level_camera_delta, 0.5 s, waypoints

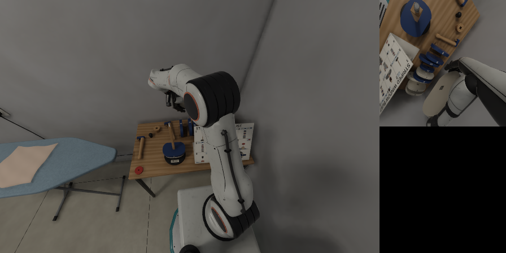R 8 546 651, 86 43 26, -50 80 33, 136, tips 21 -25 168, 31 164 169, 6 164 172, -22 182 158, -45 150 144. Base. Camera 920, 0 77 64, 100 0 0

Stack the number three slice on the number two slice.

R528445482480461458500t498509503i500500500m500489502r500500500l498505497 B500500500
